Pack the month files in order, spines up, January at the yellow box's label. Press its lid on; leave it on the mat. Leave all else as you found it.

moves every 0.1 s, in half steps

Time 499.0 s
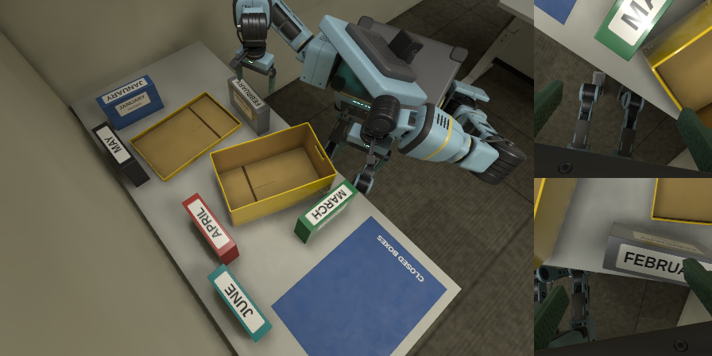C563 R491689441500600499412500548110e493655516 L571694369499600500412499547110e643658348

hold
R500496500 L500496500e496506496
R500484500e502486502 L500484502e491512491
R500470500e502472502 L500468502e487508491
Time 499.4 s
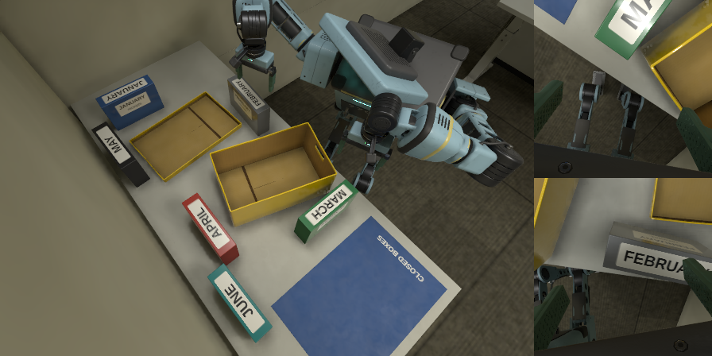C563 R491687441500600499412500548110e493653516 L571692369499600500412499547110e642659347

R502458502e504460502 L500456502e484498495
R502448502e508452503 L500448500498500500500e486486499
R500452500498500500500e506454503 L500454500e490482501
R500456500e504456502 L500456500e494478501
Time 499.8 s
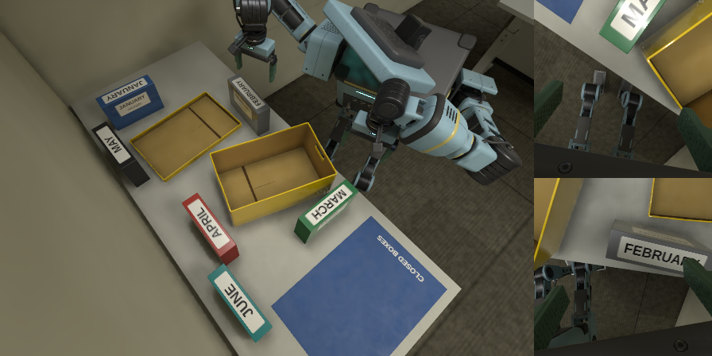C563 R492676441500600498412501548110e494643516 L571681369499600499412500547110e639656347

R500456500e504456500 L500456500e494474503
R500460500e504458500 L500460500e496474504
R500464500e502460502 L500464500e498474502
R500460500e504454500 L500460500e498472504
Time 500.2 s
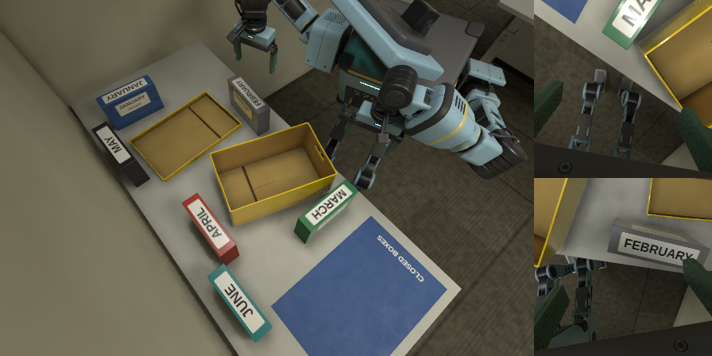C563 R492667441500600498412501548110e495634516 L571671370499600499412500547110e638651348

R500460500e504454500 L500460500e498472504
R500460500e504454500 L500460500e495474506
R498466498e502456500 L498466500e496476504
R498478498502500500500e498462500 L498480500e500482502
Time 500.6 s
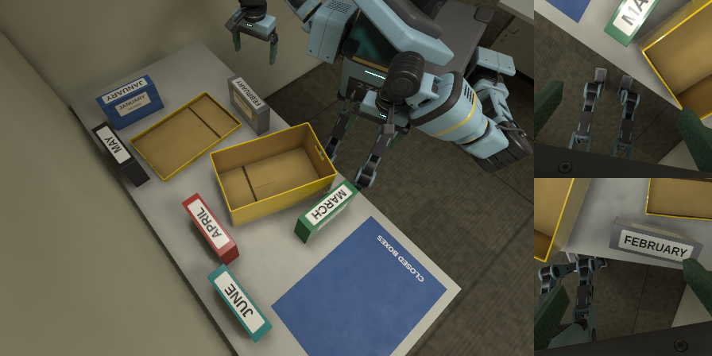C563 R492658441500600499412500548110e496624516 L571663369499600499412500547110e637644349

R498496498e496480498 L500498498502500500500
L500504498
hold
hold
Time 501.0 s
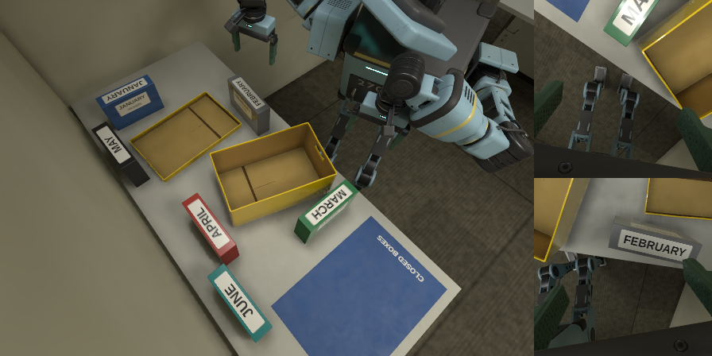C563 R491659441500600500412500548110e495621516 L571664369499600500412499547110e637644349

hold
hold
hold
R496500504498502500500
R489500507498504498500
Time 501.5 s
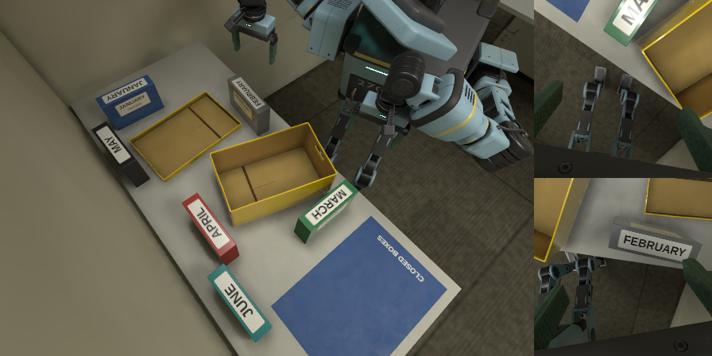C563 R491659441500600499412500548110e495622517 L571664369499600500412499547110e637644349

R483502511496506498500
R479506512494508497500e496518518
R475508514494510495500e496522520
R470510515492510495500e492530521
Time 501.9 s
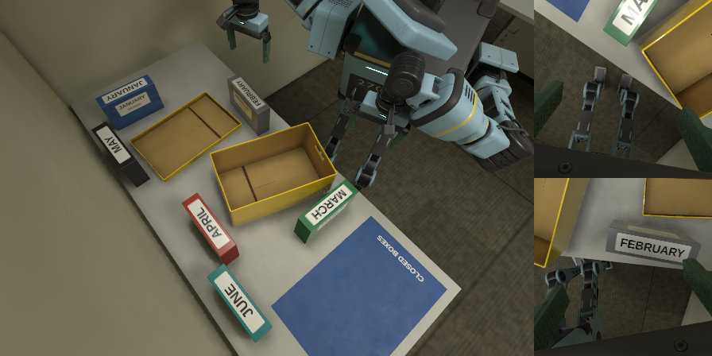C563 R487660444502600495416505553110e494626520 L571663369499600500412499547110e637644349

R468514517493510493500e490538523
R466518517493512493500e490540521
R464524517493512491500e488546519
R465526515491510491500e486550517
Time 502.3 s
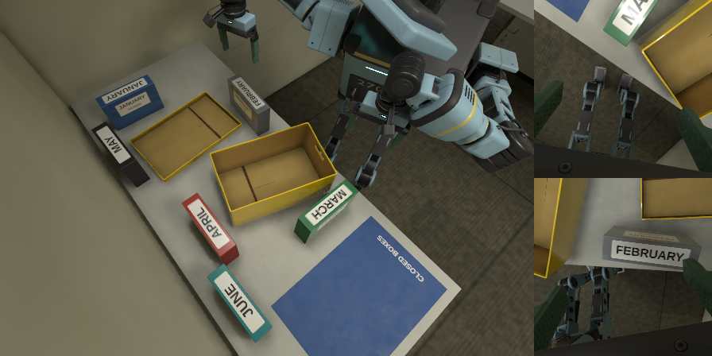C563 R479664448508599488421513560110e492635525 L571664369499600500412499547110e637644349

R465532511491510489500e485554513
R465538505493510489500e481556506
R468542497495508490500e480558500
R473544492495506490500e479558492
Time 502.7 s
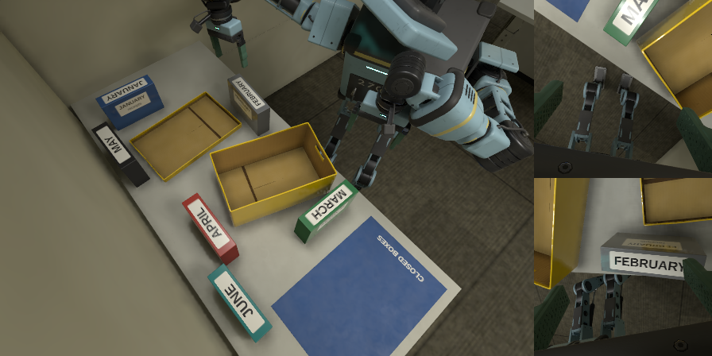C563 R472672449515597481427523564110e488648526 L571663369499600500412499547110e637644349

R477548484495504490500e477560484
R482546476497500492500e476556476
R487546469499498492500e475552468
R490542459501498492500e476546460
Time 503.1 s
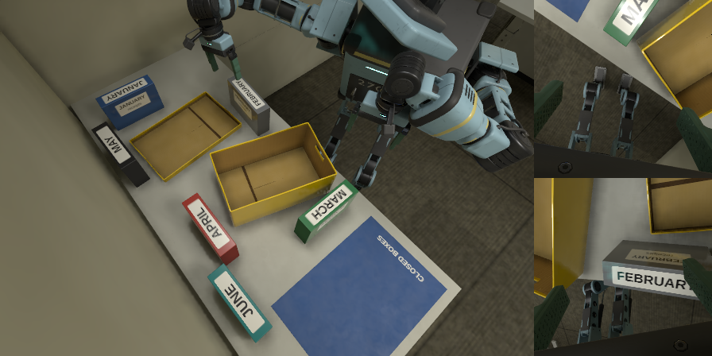C563 R467682444522595479430531564110e483660521 L571663369499600500412499547110e637644349

R494540453501496494500e476540454
R499536450502494498500e476536450
R501530448504492500500e477530444
R503522444506490503500e479510444
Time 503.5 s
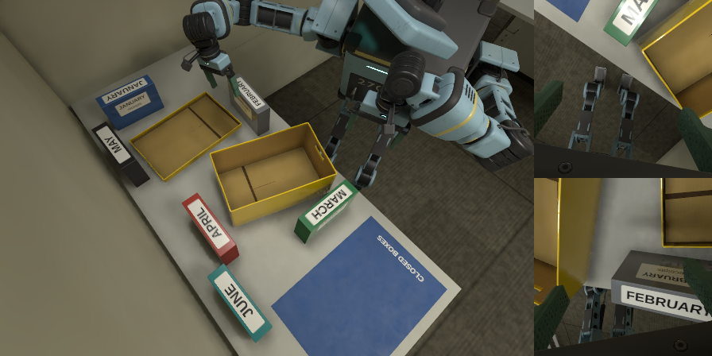C563 R466690433526595481428532561110e477668510 L571663369499600500412499547110e637643349

R505516444505490507500e483502442
R505508442505490509500e485498440
R505504444507490511500e487490439
R504502450507492513500e491488443
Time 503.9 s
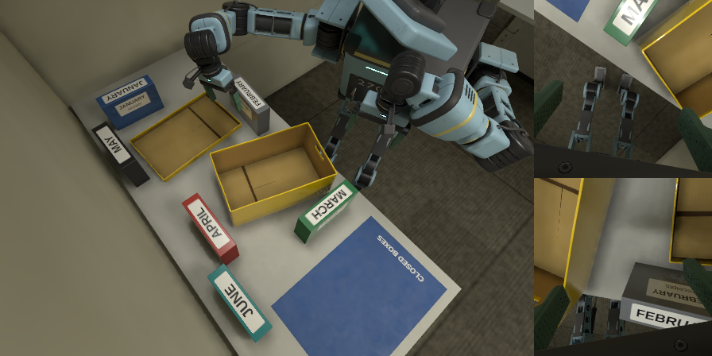C563 R467693421522597488422524557110e474668497 L571663369499600500412499547110e637644349

R504496456507492513500e494484451
R504492460507494513500e496478451 L500500500
R501490464507494515500e498476456
R501488470507494515500e499476462
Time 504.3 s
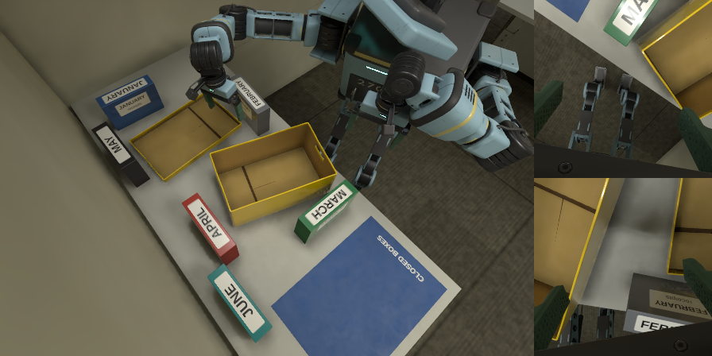C563 R468692412512599495417513554110e473663486 L571663369499600500412499547110e637644349

R500488474505496512500e501476468
R500486478503498510500e502478476
R499488484503498510500e502478478
R497492488503498510500e501484484
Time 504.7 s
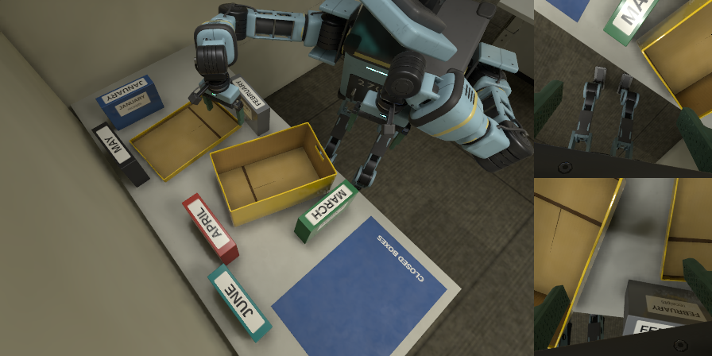C563 R468689407504600499415504552110e473658480 L571663369499600500412499547110e637644349

R499494490501498506500
R501494494502500504500
hold
hold
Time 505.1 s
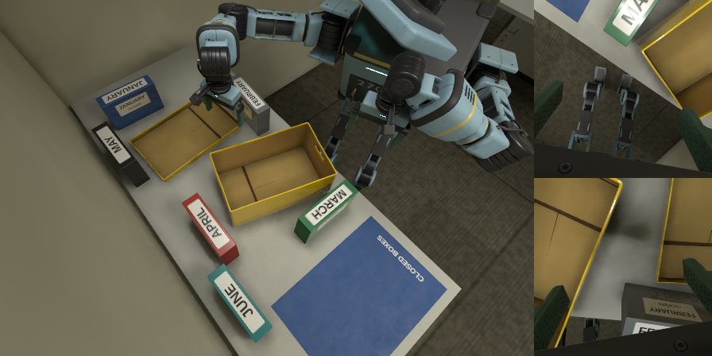C563 R468688406500600500415500552110e473657478 L571663369499600500412499547110e637644349

R498502500500498500497
R488508497
R474518496
R453534492500500500492
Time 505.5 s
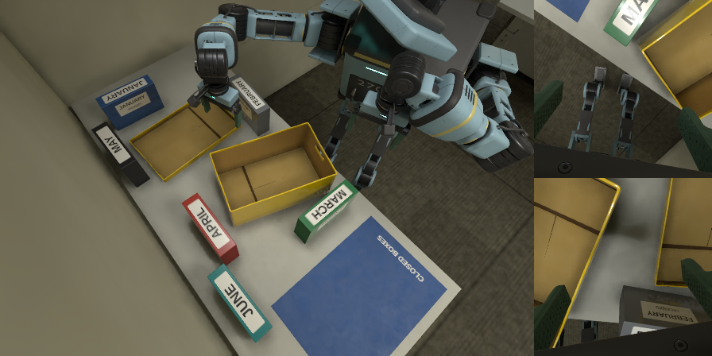C563 R465689405500600500414500551107e473658478 L571663369499600500412499547110e637644349

R433548486500500500484
R425554483
R427554485498500500497
R445540491
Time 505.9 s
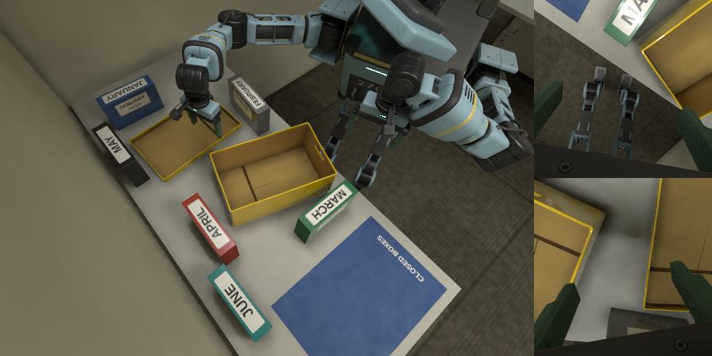C563 R450701402501600500414500551088e473662474 L571663369499600500412499547110e637644349

R466524495
R484510497
hold
hold
hold
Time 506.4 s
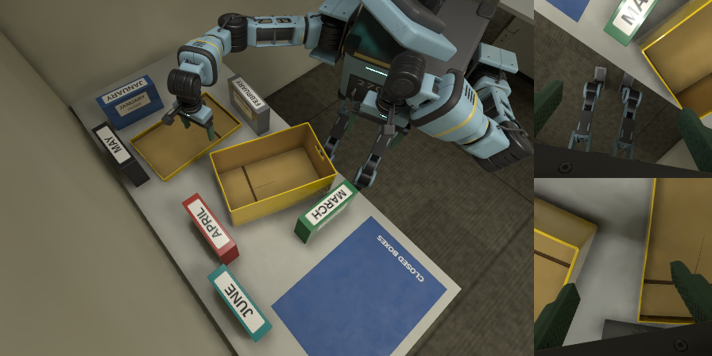C563 R445704402500600500414500551088e473663472 L571663369499600500412499547110e637644349

hold
B503497497
B509492491
B515486484
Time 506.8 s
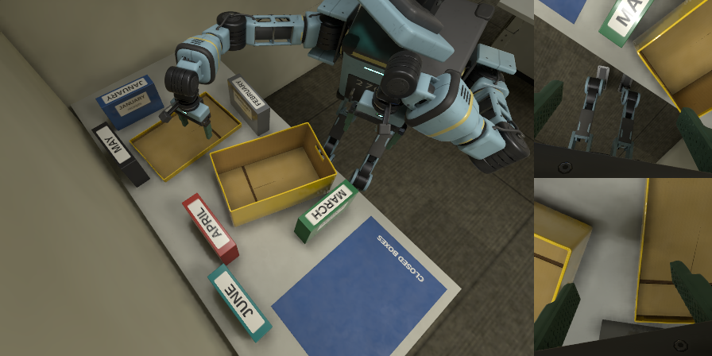C563 R441703404500600499415500553088e471663473 L567663369499600500413499549110e633644348

B521480478
B526475473
B531471468
B534468464
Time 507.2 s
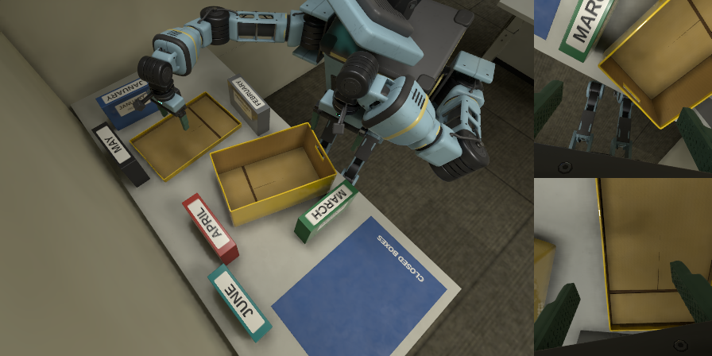C563 R420704415500600499420500560088e458663481 L542663369499600500417499556110e609644342

B536466461
B538464460
B538463459
B538463459
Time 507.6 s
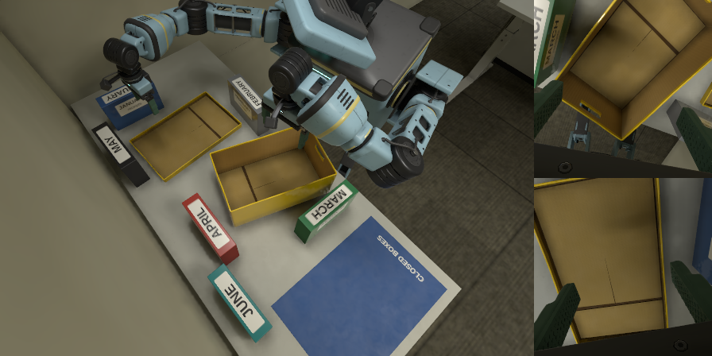C563 R393704433500600499428500569088e439663494 L508664373499600500425499566110e572644338

B537465461
B534467464
B531470467
B527474471
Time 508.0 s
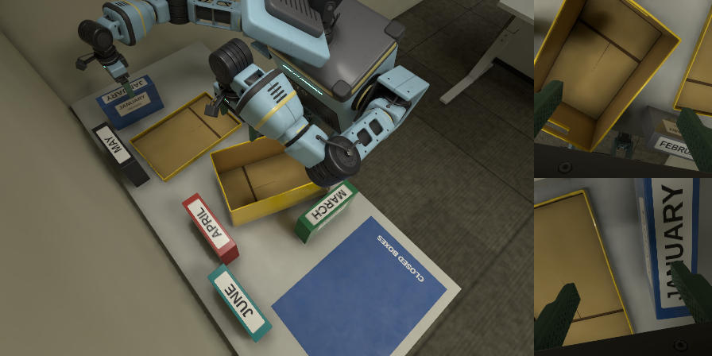C563 R371704452500600499436500577088e423663508 L479664380499600500433499574110e538644338

B522479476
B517484482
B511490488
B505496495
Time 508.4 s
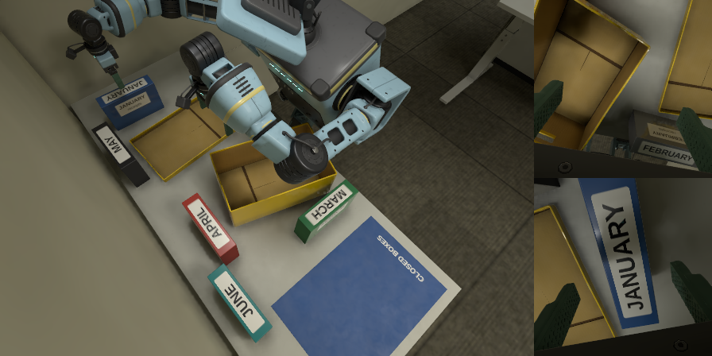C563 R362704462500600499440501580088e416663516 L466664384499600500436499577110e520644340

hold
hold
hold
hold
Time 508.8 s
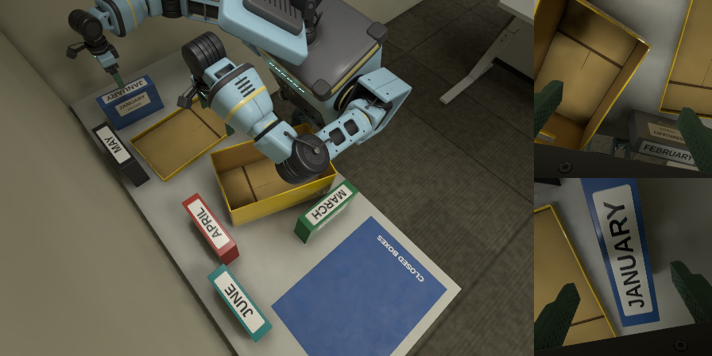C563 R362704461500600499440500580088e415663516 L467663384499600501436499577110e520644340

R498518502
R502536504500500500494
R501556506500502500500
R501566508500502500487
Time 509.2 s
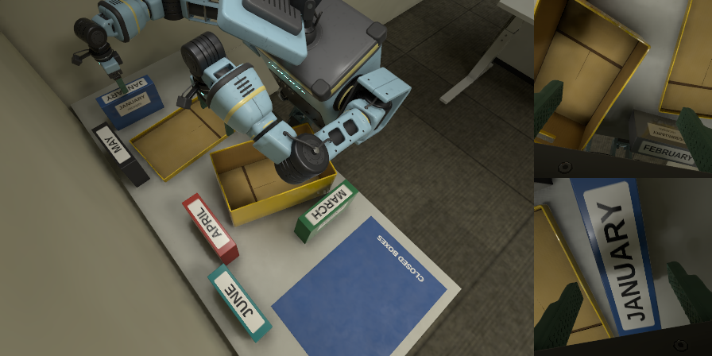C563 R362713462500600500440500580076e416665517 L467663384499600501436499577110e520644340

R499568506
R500558502500500500497
R502542500
R502526500
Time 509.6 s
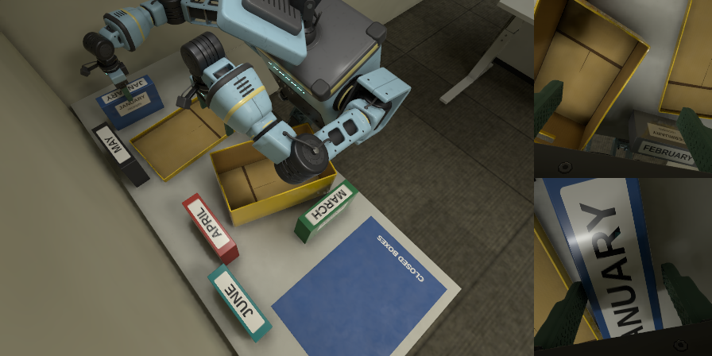C563 R363724463500600500440500580072e416670519 L467663384499600501436499577110e520644340

R500512500
hold
hold
R500500500500500500474
hold
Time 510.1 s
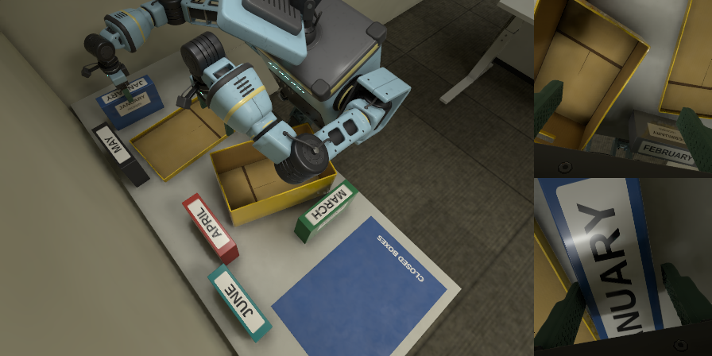C563 R362725463500600500441500580065e416671519 L467663384499600501436499577110e520644340

hold
hold
hold
hold
R500486500 L501506484e513492491
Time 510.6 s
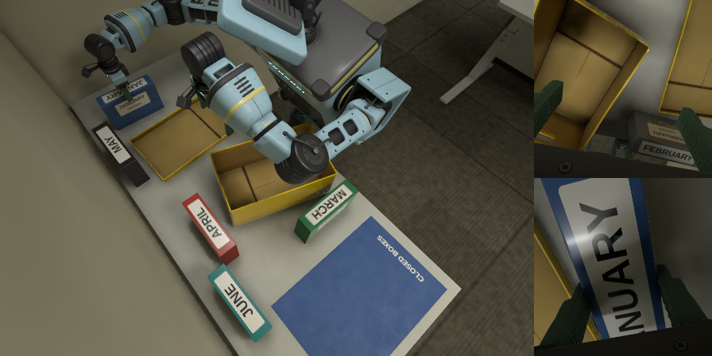C563 R362725463500600500440500580059e416671519 L467663384499600501436499577110e520644340

R500466500e498482496 L503512464e532486481
R500432498 L508522434e549482466
R500404496 L512532407e566480458
R502394498 L514540391500500500500e574474460
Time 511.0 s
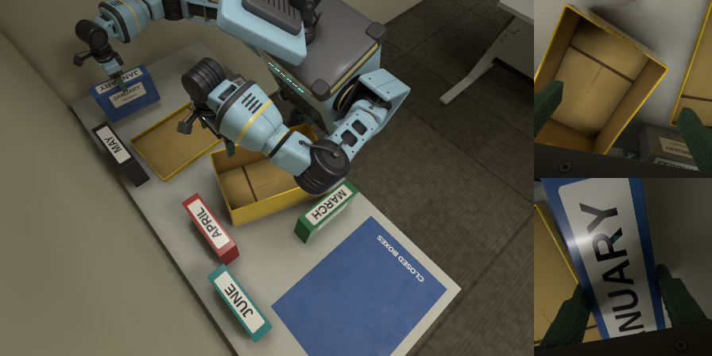C563 R362710463500600500440500580059e416666518 L468669367499600500436499577110e530641333

R502388498 L512538387e567484466
R502394500 L512542385e553510467
R507398495500498500500 L510542384
R526412484500492500500 L510540388
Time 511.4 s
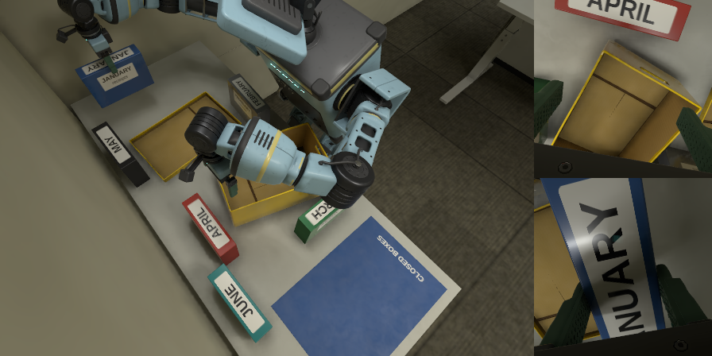C563 R364687462500600500439500580059e415657514 L470678342499600501436499577110e542641325

R547434474500484500500 L511538399
R572458460500474500500e507474509 L509526426498500500500e515516489
R593478450500468500500e507478511 L506514454
R607490445500464500500e505482507 L502506480
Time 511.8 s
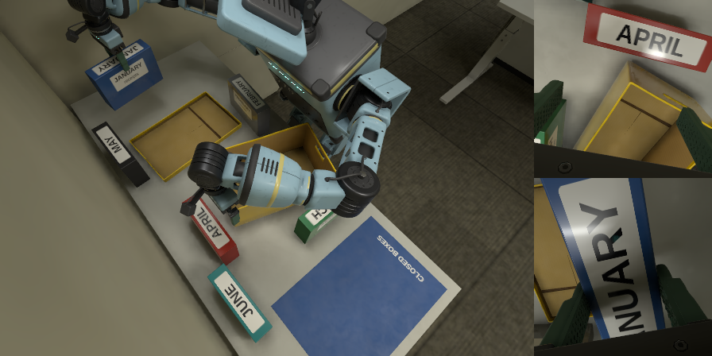C563 R381679452500600500424500565059e416652515 L471683327499600500436499577110e546646322

R612496440500460500500e504480498
R614498438500460498500e499486484
R616500438500460498500e497488472
R614500438500460498500e495488461
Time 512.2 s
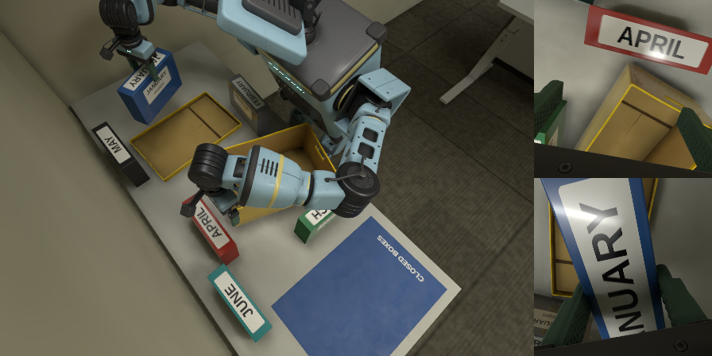C563 R406679439500600500408500540059e416649512 L471684327499600500436500577110e546646322

R614496438498460500500e496484453
R616498438498460500500e497482440
R616498438500460498500e498484432
R614498436500460498500e501484420
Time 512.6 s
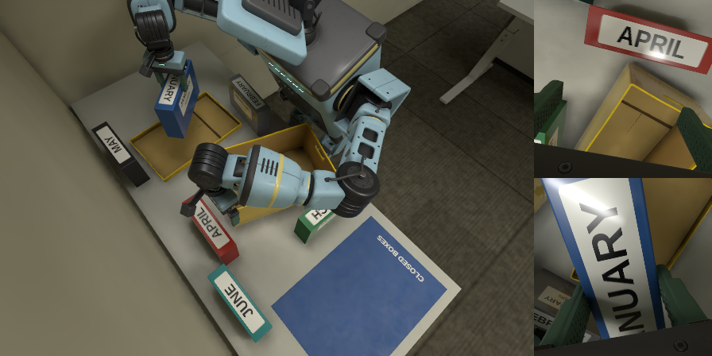C563 R430679425500600500401500510059e416645500 L471684327499600500436500577110e546646322

R614500436500460500500e508478412
R616498438500460500500e514476409
R616498438500462498500e521480401
R610498440500462498500e527484400
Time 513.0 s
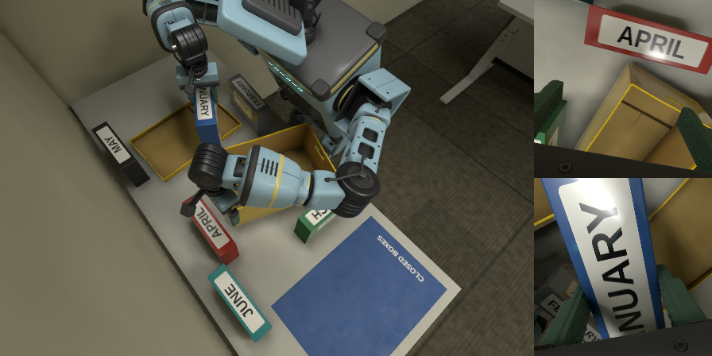C563 R455679411500600500402500480059e418641479 L471684327499600500436500577110e546646322

R601498445498464500500e532484409
R576498459498474500500e528488432
R547498474500484498500e520494458 L502500500
R521498488500492498500
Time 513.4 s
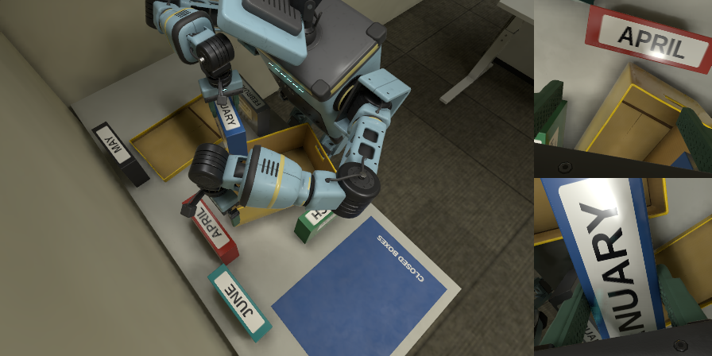C563 R470679403500600500407501463059e424638464 L471684327499600500436500577110e546646322

hold
hold
hold
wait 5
B497502500
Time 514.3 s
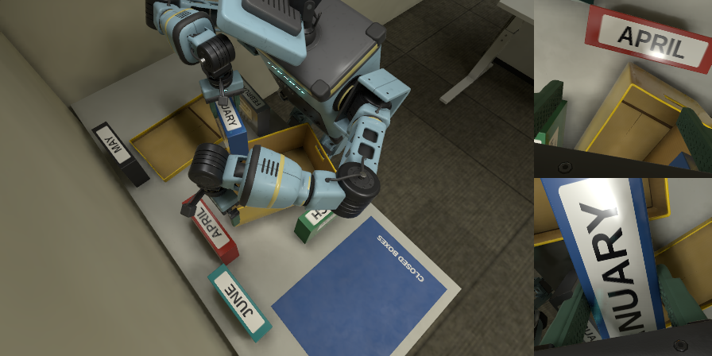C563 R470679403501600500407501463059e424639463 L471684327499600500436500577110e546646322

B489507500
B478513500
B467520500
B457525500
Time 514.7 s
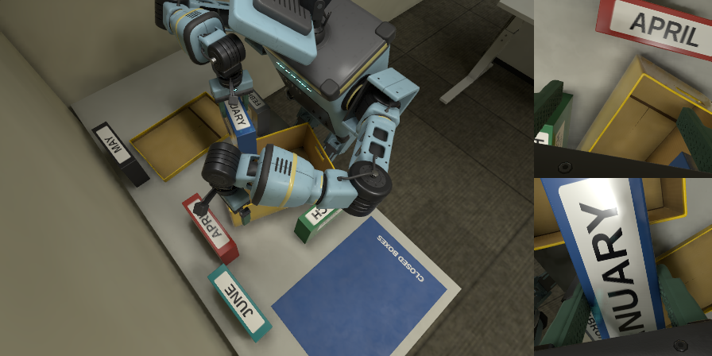C563 R479680404501600500407501463059e434639465 L481684329500600500436500577110e556646323

B451529499
B448531499
B448531499
B449530500
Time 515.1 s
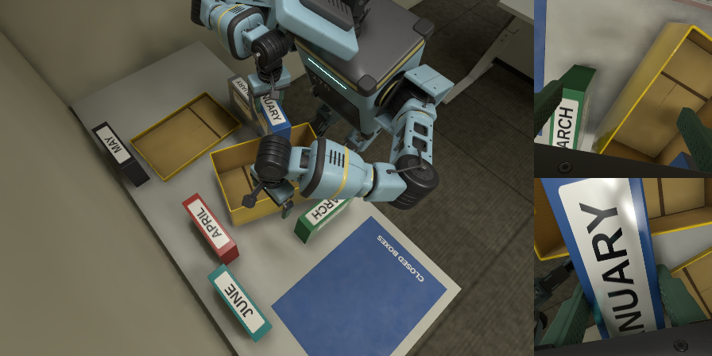C563 R506679408501600500407501463059e460639469 L507684333499600500437500577110e582646327

L500500500 B454527500
B462523500
B471518500
B481511500
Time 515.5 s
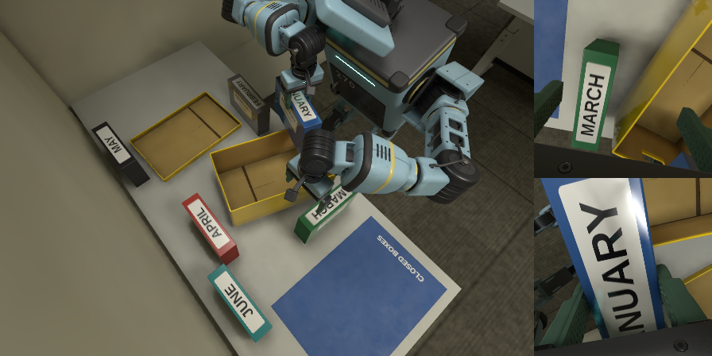C563 R527679411500600500407500463059e480638472 L528683336499600500437499577110e602646330

hold
hold
hold
hold
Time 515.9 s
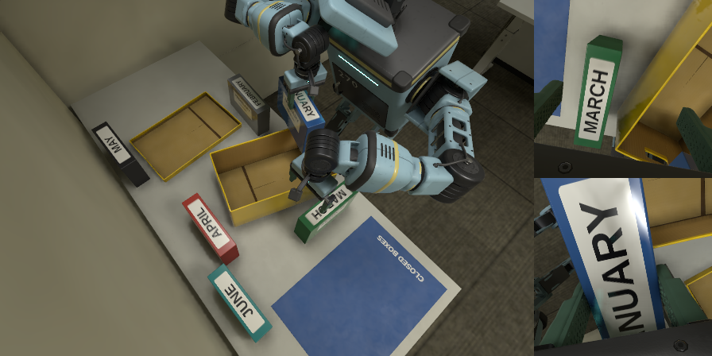C563 R527680411501600500407501463059e482639472 L529684336499600500437500577110e604646330

hold
hold
hold
hold
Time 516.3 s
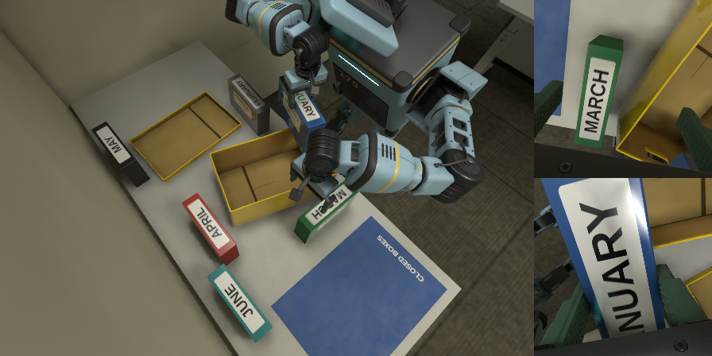C563 R528679411501600500407500463059e482639472 L529684336499600500437500577110e604646330

hold
hold
R505498490500500498500
R510498479
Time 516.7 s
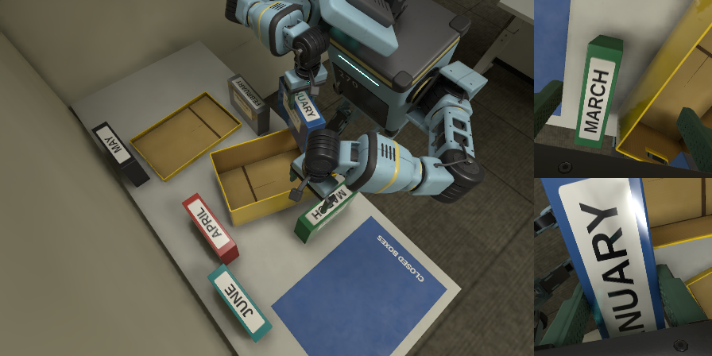C563 R528679411501600500407501463059e482639472 L529684336499600500437500577110e604646330

R520500460503500494500
R527502444505500492500
R530504436505500492500
R530506436503500492500
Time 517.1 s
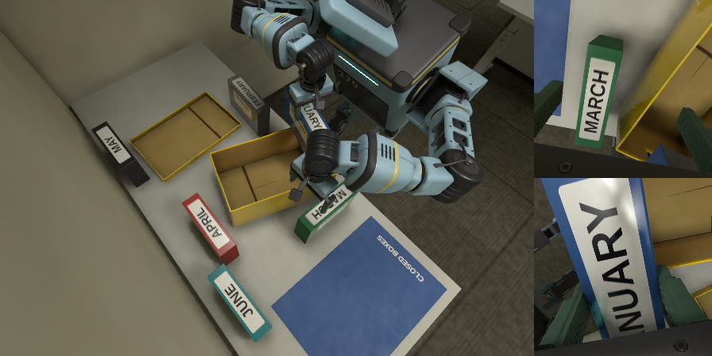C563 R533680399506600503407507463059e488640461 L529684336499600500437500577110e604646330

R525514450501500492500
R517524465501502494500e517512471
R510542483e505516484
R507556495e495530491
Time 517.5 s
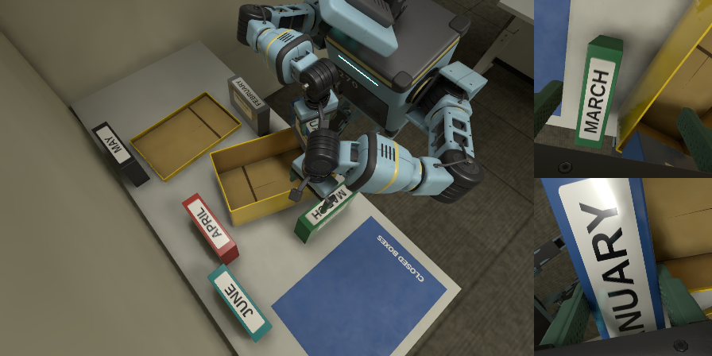C563 R537686391510599504407511464059e491644454 L529684336499600500437500577110e604646330

R504572500e488536497
R504584502e488542499
R504590502e490544497
R504586502e492542497
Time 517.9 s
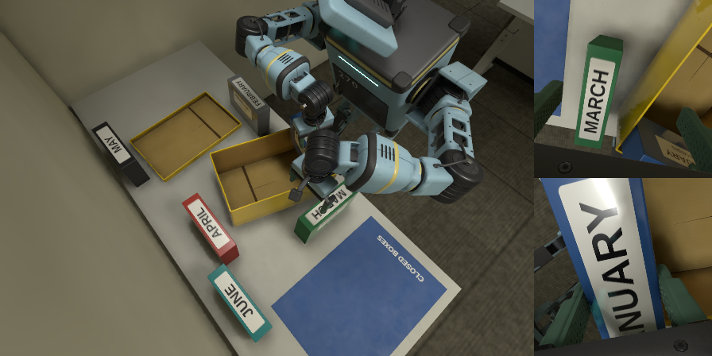C563 R538705391510599503407511464059e489653453 L529684336499600500437500577110e604646330

R504578502e494540497
R506568505e496540496
R506546503e498526498
R506532503e503518494
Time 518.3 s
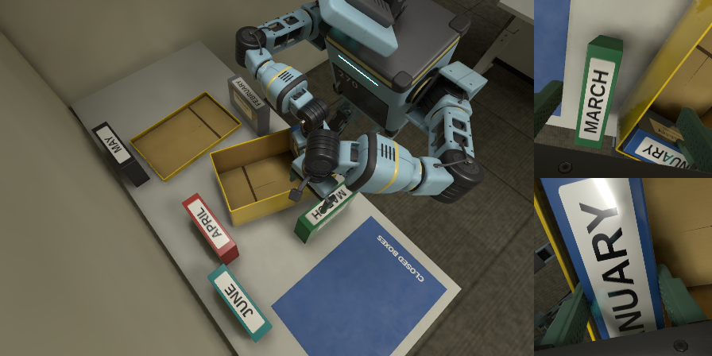C563 R539720392510599504407511464059e488661452 L529684336499600500437500577110e604646330

R504516502e502508496
R504510502e498506502
R502504502500500498500e500502500
hold
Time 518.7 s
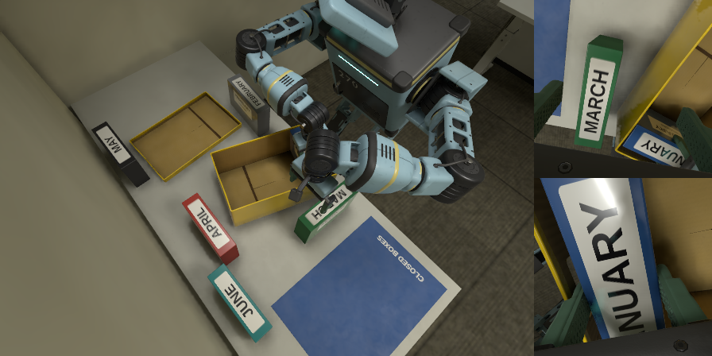C563 R539723392510599504407511464059e488663452 L529684336499600500437500577110e604646330

hold
hold
R502500500500500500510
R502500500500500500506
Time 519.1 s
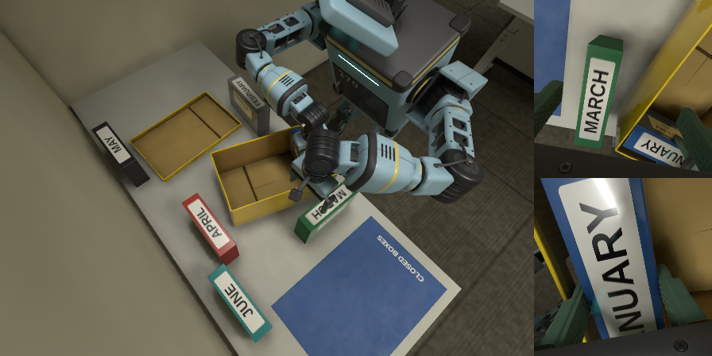C563 R539724392510599504407511464060e488663452 L529684336499600500437500577110e604646330

hold
hold
hold
hold
R498492500 L512510503500500500497
